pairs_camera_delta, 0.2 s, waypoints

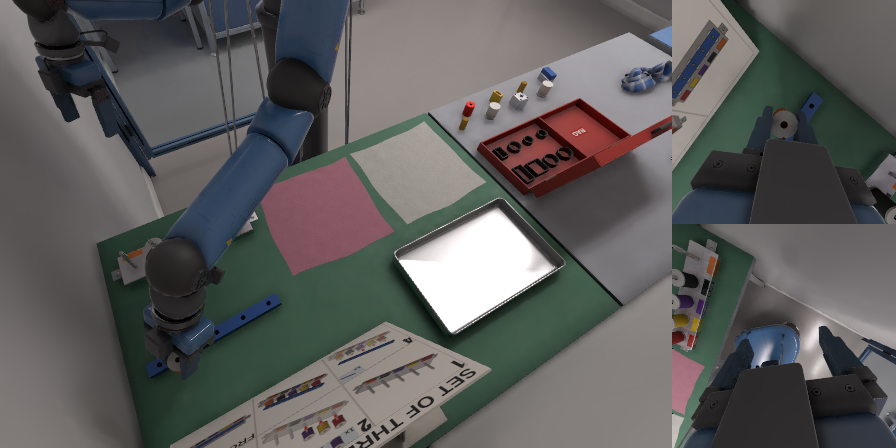R -497 -207 717, -12 70 70, -92 -35 19, 94. L -258 228 586, -25 77 58, -84 -47 27, 32. Base. Camera 1530, 2 -53 -85

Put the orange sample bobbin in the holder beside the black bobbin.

R: position x=+0 y=+0 z=+0 | L: position x=-31 y=-40 z=+9 rotation rx=-0.1 ry=+1.3 rz=+2.2 grip=-4 | base forward=+0 left=+0 turn_left=+0.0
